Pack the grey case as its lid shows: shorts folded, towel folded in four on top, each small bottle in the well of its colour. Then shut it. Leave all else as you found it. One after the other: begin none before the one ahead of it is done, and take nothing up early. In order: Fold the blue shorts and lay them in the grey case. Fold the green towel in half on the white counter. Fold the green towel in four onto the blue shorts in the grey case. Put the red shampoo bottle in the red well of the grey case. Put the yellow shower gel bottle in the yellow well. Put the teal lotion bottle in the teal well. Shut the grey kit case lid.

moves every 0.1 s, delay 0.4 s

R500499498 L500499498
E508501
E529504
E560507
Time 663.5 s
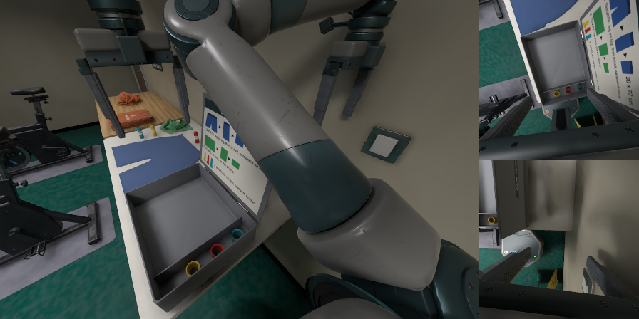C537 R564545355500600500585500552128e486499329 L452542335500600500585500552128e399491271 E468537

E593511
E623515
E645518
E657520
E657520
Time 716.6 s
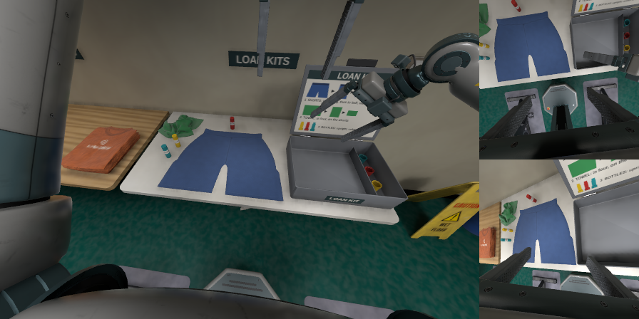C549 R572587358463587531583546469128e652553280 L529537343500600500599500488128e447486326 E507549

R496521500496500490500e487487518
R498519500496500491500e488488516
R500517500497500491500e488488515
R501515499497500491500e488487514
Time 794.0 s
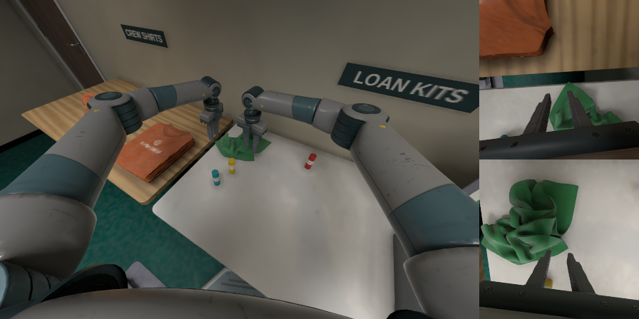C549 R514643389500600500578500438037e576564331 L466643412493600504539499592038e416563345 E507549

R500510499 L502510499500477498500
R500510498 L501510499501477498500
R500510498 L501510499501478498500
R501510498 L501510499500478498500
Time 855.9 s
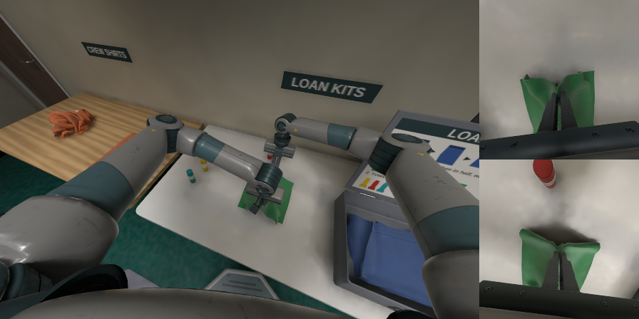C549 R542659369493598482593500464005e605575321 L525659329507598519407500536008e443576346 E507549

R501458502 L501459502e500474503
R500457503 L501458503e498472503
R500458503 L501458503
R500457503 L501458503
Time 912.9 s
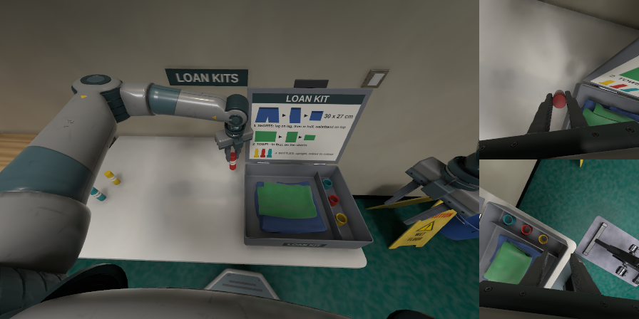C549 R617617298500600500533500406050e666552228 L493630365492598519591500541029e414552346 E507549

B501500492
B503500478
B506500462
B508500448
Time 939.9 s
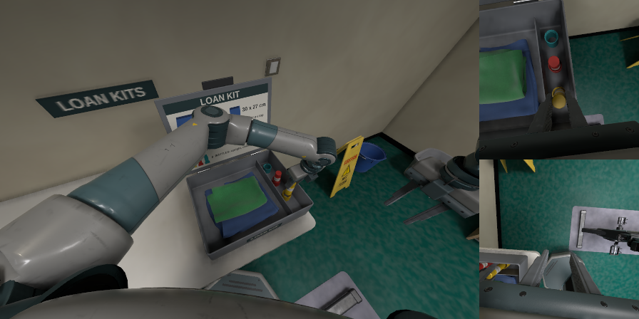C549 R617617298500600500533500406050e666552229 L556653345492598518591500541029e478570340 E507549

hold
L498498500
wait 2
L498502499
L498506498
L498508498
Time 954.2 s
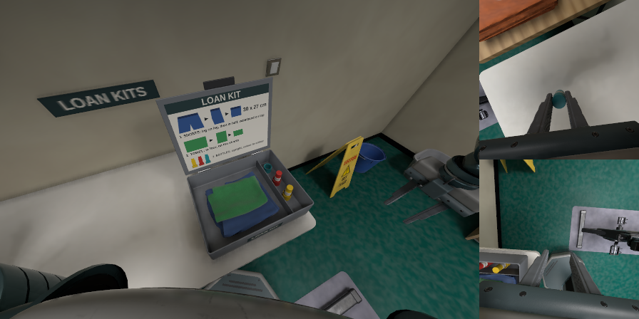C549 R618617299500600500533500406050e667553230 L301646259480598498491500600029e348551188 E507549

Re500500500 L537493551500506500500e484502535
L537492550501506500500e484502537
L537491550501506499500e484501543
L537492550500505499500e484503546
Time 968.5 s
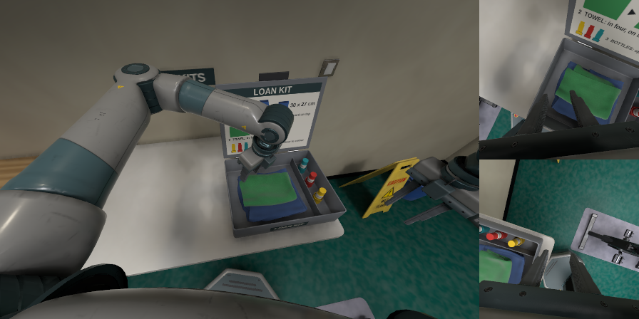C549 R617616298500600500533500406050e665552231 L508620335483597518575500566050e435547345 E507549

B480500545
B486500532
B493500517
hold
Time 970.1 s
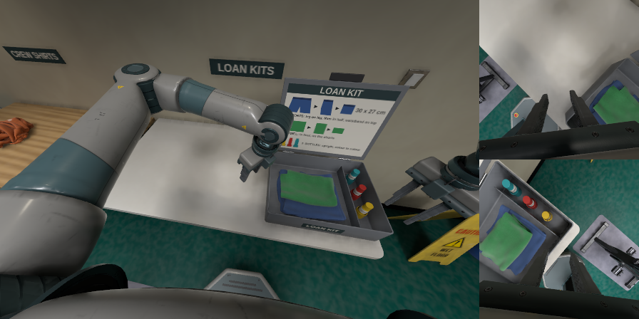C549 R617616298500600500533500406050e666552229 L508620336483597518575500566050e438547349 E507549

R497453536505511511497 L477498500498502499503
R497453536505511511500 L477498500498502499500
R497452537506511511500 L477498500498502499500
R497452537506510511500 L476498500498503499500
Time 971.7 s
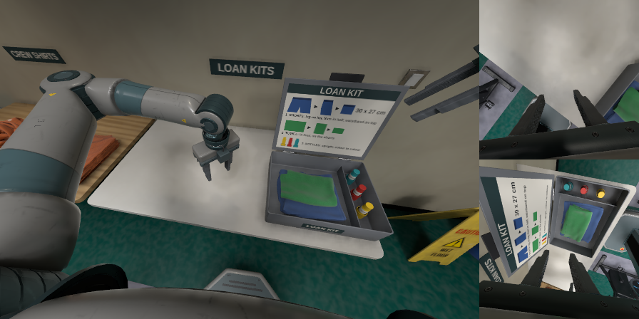C549 R615560350457585530484525405047e661543260 L478619336492599512582500557067e399549341 E507549

R493495558505498508500 L475499497499503500504
R493496558505498508500 L475500498498503500500e475499485
R493497558505497508500 L474500499498503499503
R492497557506498508500 L474500498
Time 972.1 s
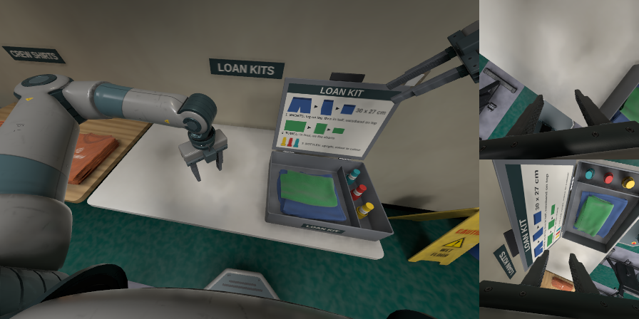C549 R613558371447578533484529406047e655542274 L470619336494599511584499555073e389549336 E507549

R492496554505498508500 L476500497499502499500
R494496539504499505500 L483499498
hold
R499499505 L497499499
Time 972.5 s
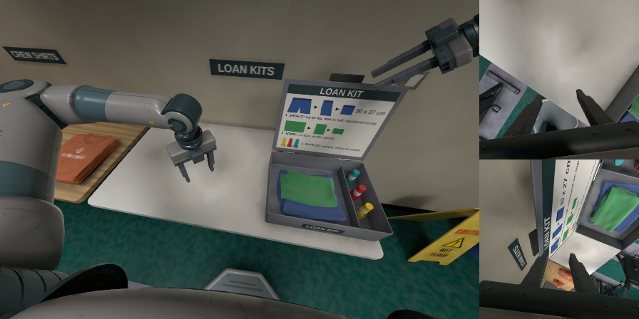C549 R611559391438571535485532407047e644543290 L462620336494599509586500552080e379550330 E507549

hold
hold
hold
hold
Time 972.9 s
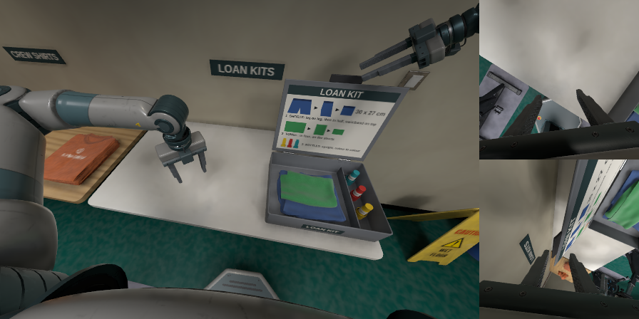C549 R610558403433565536484534407047e637541300 L457620335495600508586500551080e375550326 E507549

hold
L498500500
L499500499
hold
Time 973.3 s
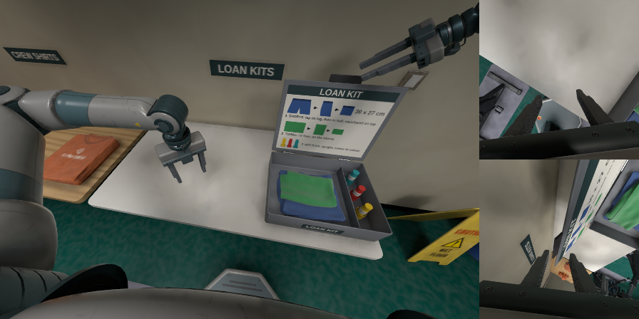C549 R610558403434565537484535408047e637542300 L456620335495600509586500551080e375550327 E507549

hold
hold
R496504503500500500497
R493508507500500500495
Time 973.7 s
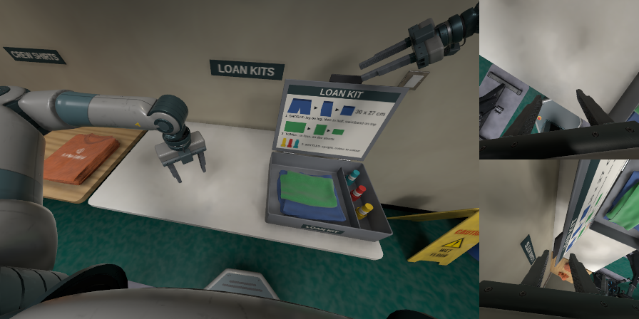C549 R610558403434566537484535408047e637542300 L456620336495600508586500551080e375551326 E507549

R491512511
R490513511500500500495
R489513510
R486513507500500500495
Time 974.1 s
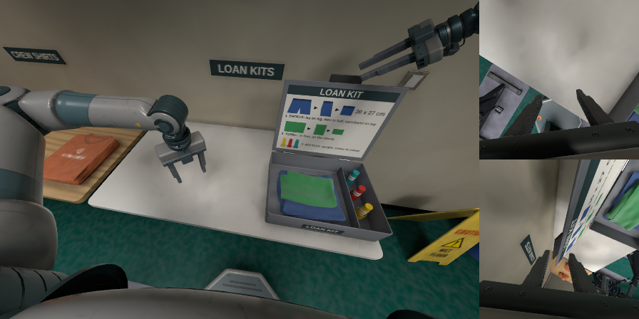C549 R609559405434565536484535408042e636542301 L456620336495600509586500551080e375551327 E507549

R485513506
R485512503
R487506491502500500500
R490499477503500500500
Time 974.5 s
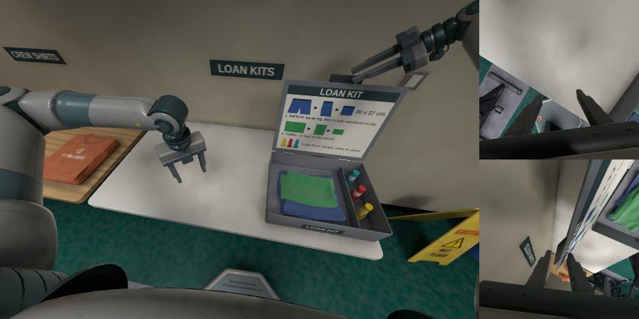C549 R606564409434566536484535408032e633544304 L456620335495600508586500551080e375551326 E507549

R493494464504500499500
R494493458504500499497
R493494457504500499497
R493496458504499500500
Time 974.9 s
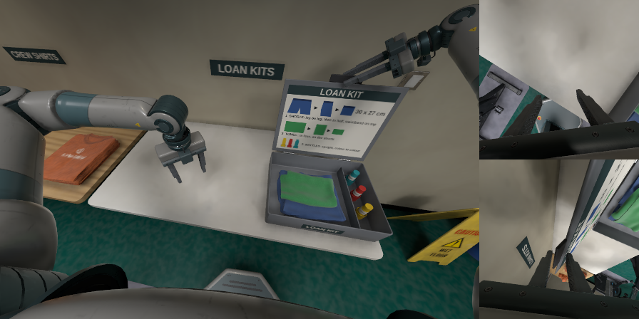C549 R601567407434565537484536408032e637548300 L456621335495600508586500551080e375551326 E507549

R493498459504499500500
R493499460504499500500
R493501459504499500500
R493502459504499500500
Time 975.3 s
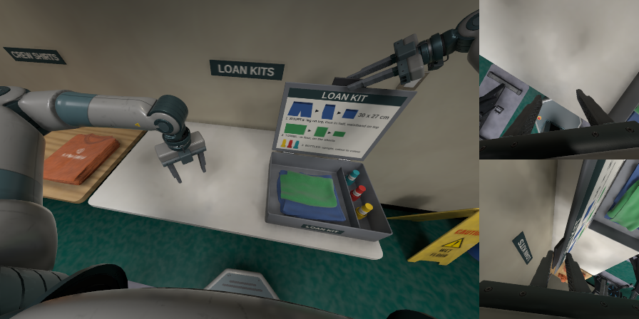C549 R599565394435564541484541410029e648551287 L456620336495600509586500551080e375551327 E507549

R493504459504499500500
R492505460504500499500e516502463
R492506460504500499500e515500461
R492507461504499499500
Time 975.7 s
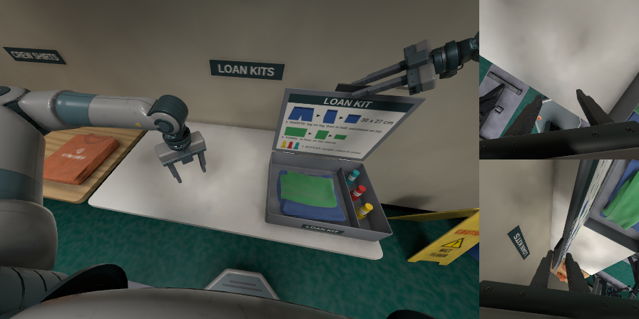C549 R597566381435562544484546413029e656554273 L456620336495600508586500551080e375551327 E507549

R493509461504499500500
R493511462504499500500
R493512462504500500500
R493513463504499499500
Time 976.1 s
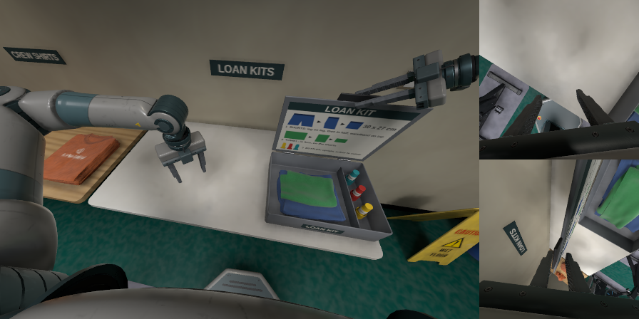C549 R594568368436561548485551415029e661555259 L456620336495600508586500551080e375551327 E507549

R493514463504499499500
R493516464504499499500
R493517465504500500500
R493519465504500500500
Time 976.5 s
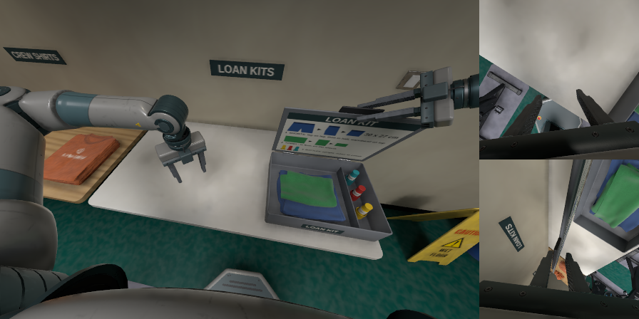C549 R592572355436558551485555418029e665555244 L456620336495600508586500551080e375551327 E507549

R493520466504500499500
R494521467504499499500
R494522468504499499500
R494521470504499499500
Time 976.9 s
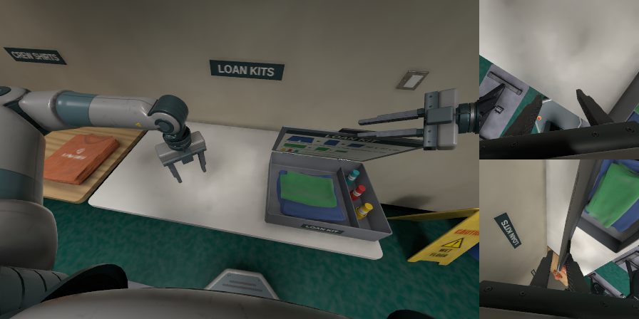C549 R590579344437556554485559421029e666554230 L456620336495600508586500551080e375551327 E507549

R495515479
R497507489
R499502497500500500500
hold
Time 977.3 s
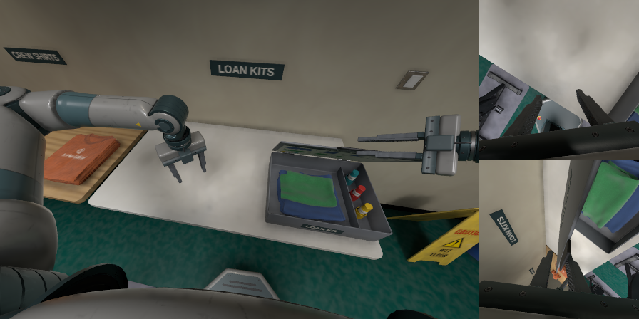C549 R588586333437554556487563424029e666551218 L456620336495600508586500551080e375551327 E507549

hold
hold
hold
hold
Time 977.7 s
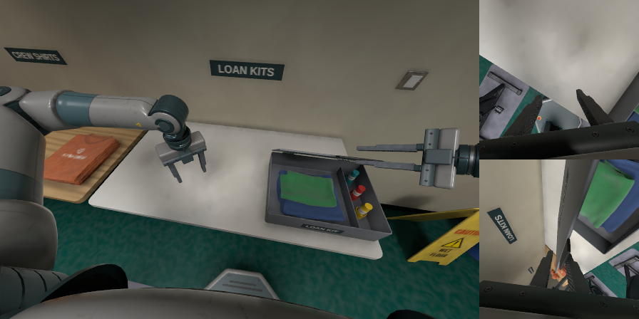C549 R588589331437554556487564424029e666550215 L456620336495600508586500551080e375551327 E507549

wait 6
Re499494501
Re499487501
Re499486501
hold
Re499492501
Re499492501
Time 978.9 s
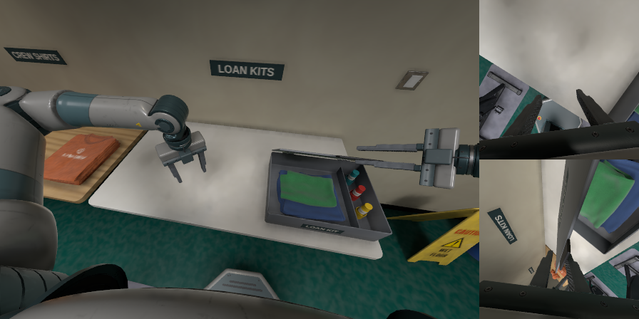C549 R588589331437553557487564425029e666549215 L456620336495600509586500551080e375551327 E507549

R499501496
R498506490501500499500e497472495
R497513484502501498500
R495519478503501497500
R493527474504502497500
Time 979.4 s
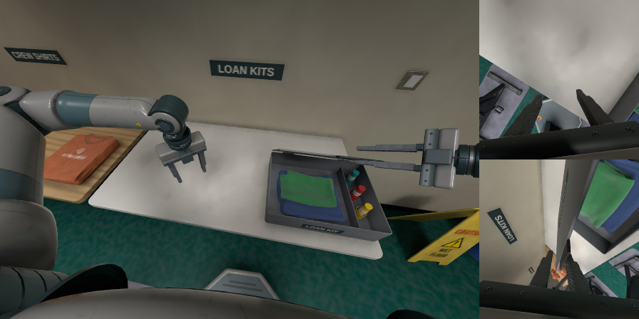C549 R588589330437553557487564425029e666548215 L456620336495600508586500551080e375551327 E507549

R493529472504502497500
R495527475504502497500
R496528476504501497500
R496529477504501497500
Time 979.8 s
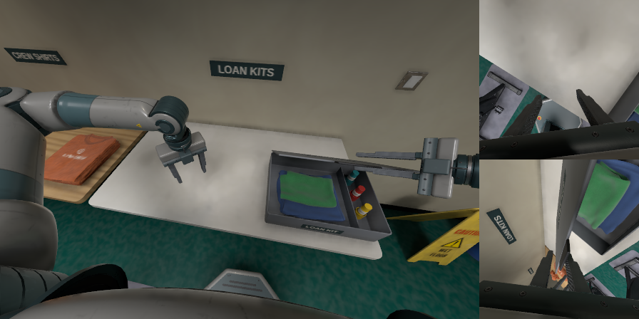C549 R587595325439553559487566426029e664537211 L456621336495600508586500551080e375551327 E507549

R496530478504502497500
R496531479503502497500
R496532480503502497500
R497532482503502498500
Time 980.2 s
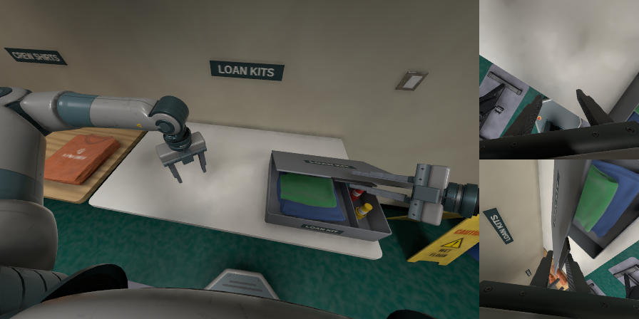C549 R585605317442552563488571430029e663533208 L456621336495600508586500551080e375551327 E507549

R497533483504502498500
R497533484504502497500 L499499499
R497533484503502497500
R498534485503502497500
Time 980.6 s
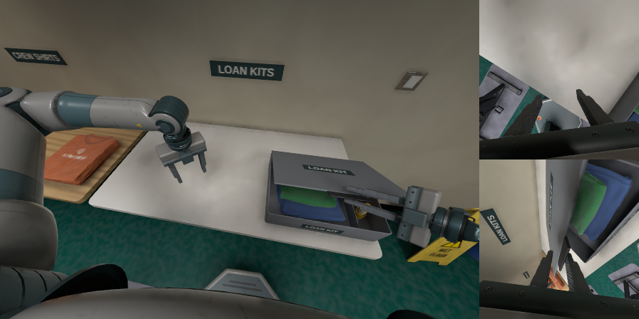C549 R584616311445551567488574434029e663528215 L456621336495600509586500551080e375551327 E507549

R498534487503502497500
R498534488504502497500
R498533490504502497500
R498531492503502498500
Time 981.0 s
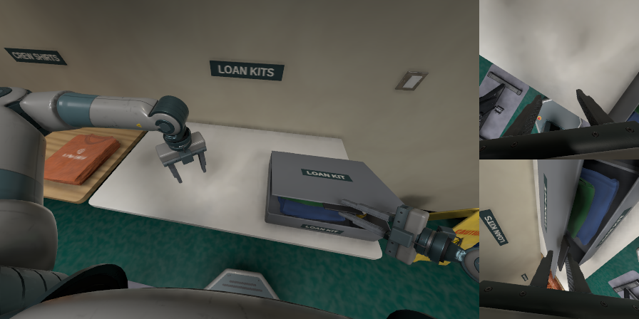C549 R583626306448549570489577437029e664534218 L456621336495600509586500551080e375551327 E507549

R499529494502502498500
R499526495502502498500
R499525495502501498500
R499522496503501498500
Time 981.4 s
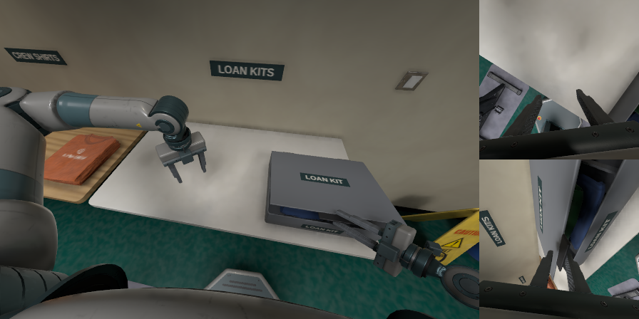C549 R583640302452547574490580441029e666549218 L456621336495600509586500551080e375551327 E507549

R499519497
R499516498502501499500
R499513498501501499500
R499511499501501499500
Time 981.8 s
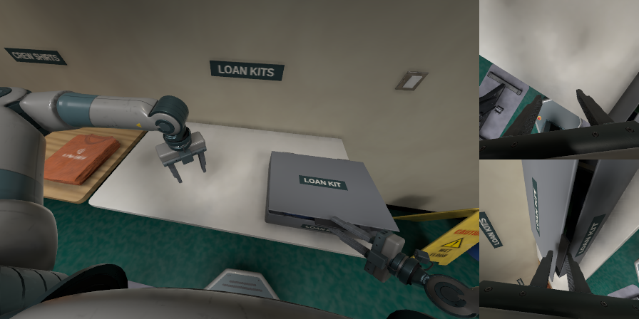C549 R583649301454546576490582444029e666560217 L456621336495600508586500551080e375551327 E507549

R499509499501501499500
R500508499
R500507499
R500505499
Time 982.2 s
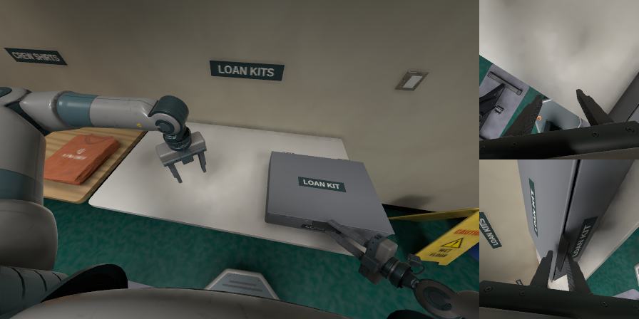C549 R582654301455545577490583445029e665565216 L456621336495600508586500551080e375551327 E507549

hold
hold
hold
R505496490500500499510
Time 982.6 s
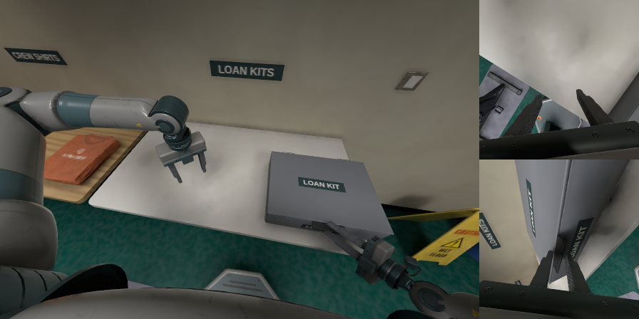C549 R583657301456545578491584446029e665569215 L456621336495600509586500551080e375551327 E507549

R511490479500500499525
R517483468
R519477464500500500512
R520468470
R520460479500500501512
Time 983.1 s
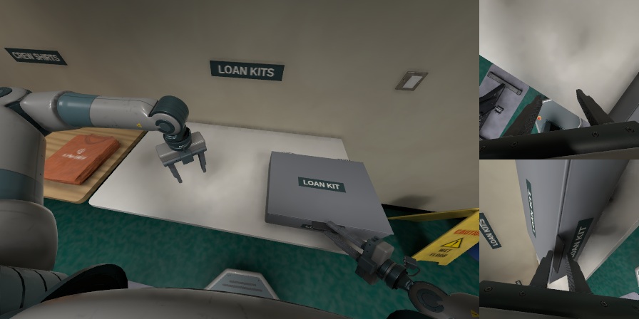C549 R583657300456545578491584447050e665566215 L456621336495600508586500551080e375551327 E507549

R520454486
R520452488500500500511
R520451488
R519454489
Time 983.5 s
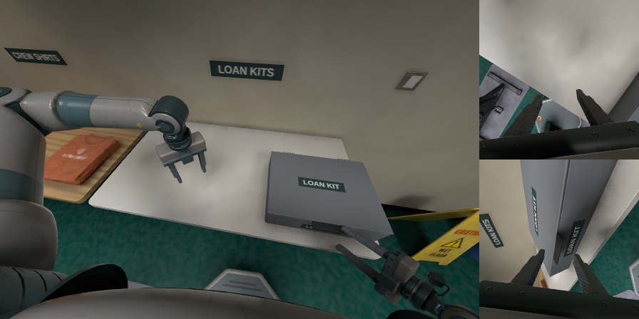C549 R590648289457545578491584447078e666547218 L456621336495600509586500551080e375551328 E507549

R513467492
R506482496
hold
hold
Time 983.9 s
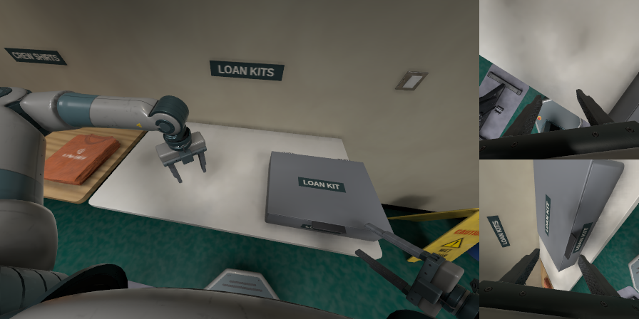C549 R597634285457545578491584446090e664528223 L456621336495600508586500551080e375551327 E507549

hold
hold
hold
hold
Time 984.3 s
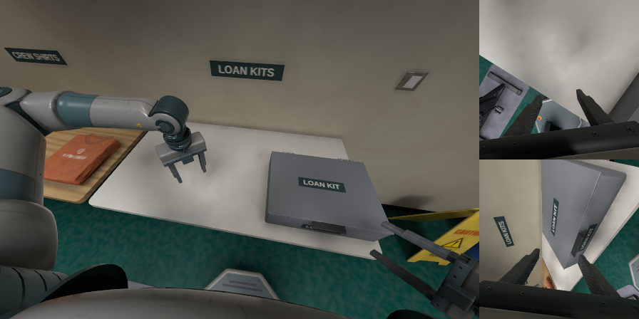C549 R600626283457545578491584446090e661517225 L456621336495600508586500551080e375551327 E507549

R500499499
hold
hold
hold
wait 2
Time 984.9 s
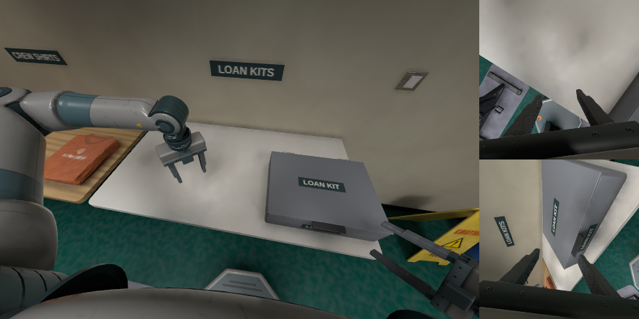C549 R600626283456545578491584447090e660517225 L456621336495600508586500551080e375551327 E507549

hold
hold
hold
hold
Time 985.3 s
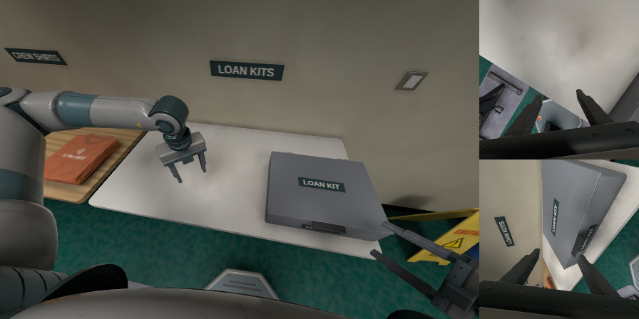C549 R600626283456545578491584447090e660517225 L456621336495600508586500551080e375551327 E507549

hold
hold
hold
hold
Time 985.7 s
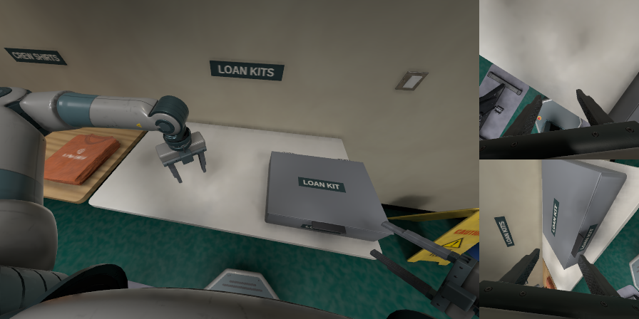C549 R600626283457545578491584447090e660517225 L456621336495600508586500551080e375551327 E507549

done
